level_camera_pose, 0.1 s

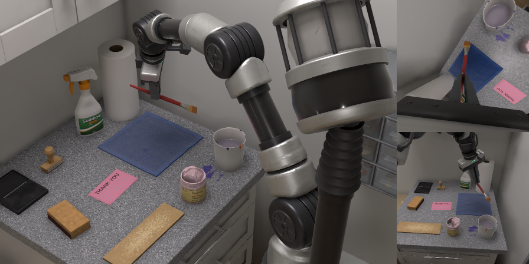R -129 1048 1528, -2 94 34, -14 34 -93, 9. Camera 2149, -1 61 79, 100 1 0
R468762632498594534486534407009

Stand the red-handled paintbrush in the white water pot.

R477757633491592539457531416004
